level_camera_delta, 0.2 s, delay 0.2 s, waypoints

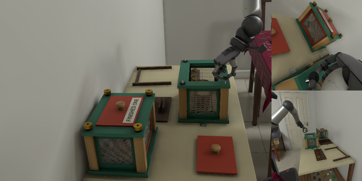R 274 485 1025, 0 100 0, -99 0 -17, 8, tips 14 24 90, 15 53 91, 6 37 56, -8 35 50. Base. Camera 661, -4 44 90, 100 9 0

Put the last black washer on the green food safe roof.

R499502500500500500497t501501499i500497499m500499500r500500500 B500500500
